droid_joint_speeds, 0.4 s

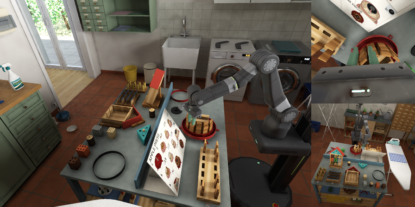R joints -15 42 71 0 67 -21, 623 80 194, 1 0 -100, 58 -81 1, 26. Torso joints 467. Base. Camera 720 960 979, 12 -80 -59, -99 -12 -4

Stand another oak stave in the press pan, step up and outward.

[-0.47, 0.07, -0.12, 0.00, 0.06, 2.17, 0.77, 0.000, 0.000, 0.000, 0.000]
